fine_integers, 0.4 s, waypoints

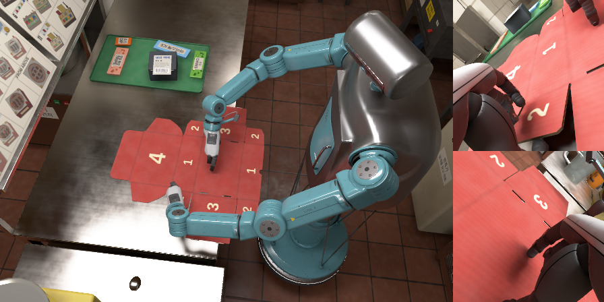R 487 -9 867, 0 1 -100, 2 100 1, 43, tips 16 8 124, 15 88 125, 6 44 67. L 596 180 860, 10 -22 -97, -39 89 -24, 33, tips 17 -14 109, 15 -80 110, 6 -44 74. Base. Camera 407 751 2115, 2 -54 -84, -99 -11 4
48692,-939,86680,268,31409,83,4302,1571,783,12397,1538,8786,12534,604,4383,6682,59578,17950,86002,-6381,30048,-3714,3271,1684,-1417,10880,1523,-8022,11016,603,-4354,7388,0,0,0

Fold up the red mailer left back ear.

48615,-1271,85783,277,31422,-51,4680,1561,526,12400,1520,8913,12540,603,4378,7054,59908,13870,88935,-7787,29812,-2795,3280,1573,-1372,10918,1490,-8033,11015,604,-4356,7444,6,4,2
